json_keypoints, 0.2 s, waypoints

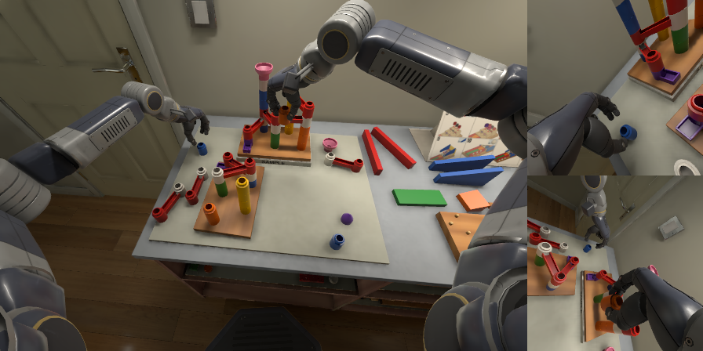R 572 -80 1069, 11 -11 -99, 70 71 0, 23, tips 15 29 124, 23 66 125, 6 68 125, -10 43 56, -22 42 51. L 673 187 914, 2 -1 -100, -89 46 -2, 43, tips 15 -18 125, 23 -75 125, 6 -75 125, -10 -40 66, -21 -39 60. Base. Camera 111 -3 1397, 62 -3 -78, -5 -100 0
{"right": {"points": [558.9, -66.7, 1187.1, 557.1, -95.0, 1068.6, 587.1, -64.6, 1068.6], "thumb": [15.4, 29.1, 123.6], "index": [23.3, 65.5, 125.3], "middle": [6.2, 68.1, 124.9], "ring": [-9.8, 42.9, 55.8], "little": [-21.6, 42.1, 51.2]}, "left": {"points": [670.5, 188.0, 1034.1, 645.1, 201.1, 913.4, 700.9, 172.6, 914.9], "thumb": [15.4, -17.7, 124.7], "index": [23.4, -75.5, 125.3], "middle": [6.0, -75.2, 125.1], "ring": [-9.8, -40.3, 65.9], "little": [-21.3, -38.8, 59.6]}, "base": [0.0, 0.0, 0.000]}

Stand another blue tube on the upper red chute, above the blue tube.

{"right": {"points": [526.1, -29.8, 1171.5, 528.3, -51.9, 1052.7, 548.2, -31.8, 1052.7], "thumb": [18.4, 56.6, 112.7], "index": [21.4, 51.7, 120.5], "middle": [5.9, 54.7, 119.8], "ring": [-9.9, 43.0, 55.4], "little": [-21.2, 41.3, 51.2]}, "left": {"points": [677.6, 192.0, 1019.0, 651.1, 207.5, 898.8, 705.9, 176.2, 899.2], "middle": [5.9, -75.7, 125.0], "ring": [-9.8, -40.2, 65.9], "little": [-21.0, -38.9, 59.1]}}
